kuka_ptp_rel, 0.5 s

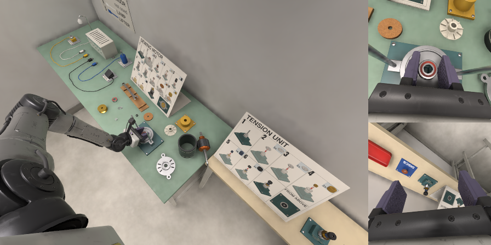R joints -22 46 25 118 52 -94 138, 326 -511 1108, 18 1 -98, -71 69 -13, 94. L joints 10 66 -79 86 -69 -38 -32, 335 486 888, 82 -1 -57, -1 -100 0, 34. Torso joints 600. Base. Head 45 61. Camera 206 46 1732, 34 34 -87, 71 -71 0

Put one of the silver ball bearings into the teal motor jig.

R: PTP_REL {A1 0.06, A2 -0.01, A3 -0.08, A4 0.00, A5 -0.02, A6 0.01, A7 0.04}
L: PTP_REL {A1 0.07, A2 0.86, A3 0.14, A4 0.99, A5 -0.30, A6 0.39, A7 0.41}
L: GRIP(48.9)
